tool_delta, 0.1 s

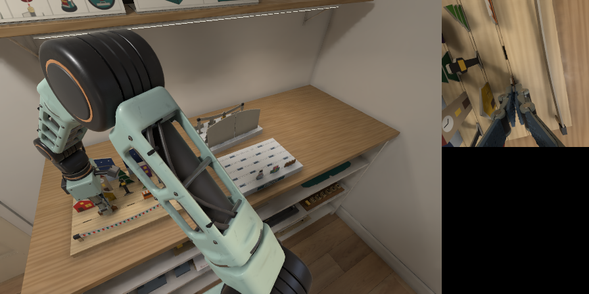R -374 587 340, 0 100 -1, 45 -1 -89, 2. Base. Head -27 43. Camera 636, 0 68 73, 100 0 0

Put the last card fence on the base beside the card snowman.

R500500482500500500498 E501500
